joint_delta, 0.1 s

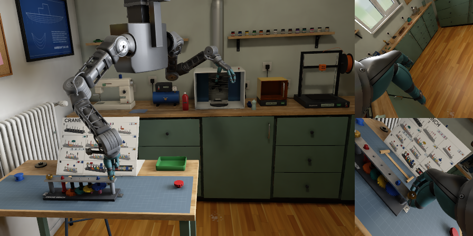R joints -4 58 -10 69 80 -100 -154, 272 -565 100, 0 0 -100, -75 67 0, 25, tips 15 27 124, 23 68 125, 6 65 125, -10 41 66. L joints -39 28 50 144 56 -81 -1, 303 439 354, 0 0 -100, -100 0 0, 96, tips 15 12 123, 21 -106 124, 4 -106 125, -13 -107 122. Torso joints 569. Base. Camera 1162 -1284 660, -57 77 -28, 81 58 -5

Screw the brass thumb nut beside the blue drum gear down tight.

R452490572489557534613498t500499500i500496501m500498500r500500500 L499499500501500500500500 B500500500
